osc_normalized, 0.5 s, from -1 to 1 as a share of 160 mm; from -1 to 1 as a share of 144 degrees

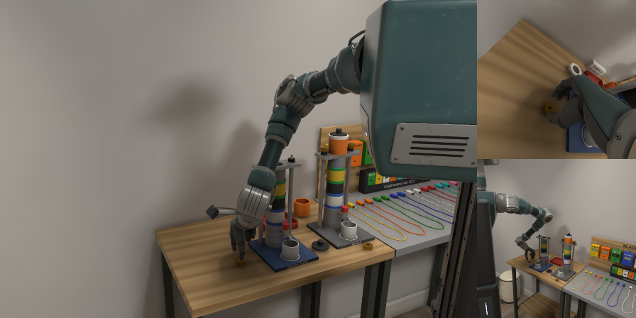R 383 -319 41, 0 1 -100, 43 -90 -1, 35, tips 15 22 125, 24 72 126, 6 72 125, -10 40 66, -21 39 60. Base. Camera 169 578 595, 22 -93 -29, -97 -23 -1

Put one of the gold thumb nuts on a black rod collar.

[-0.013, 0.004, -0.059, -0.001, 0.001, 0.000, 0.15, -0.001, -0.028, 0.000, 0.000, 0.021, 0.003, 0.000, 0.020, 0.000, 0.000, 0.000, 0.000, 0.000, 0.000, 0.000, 0.000, 0.000, 0.000]
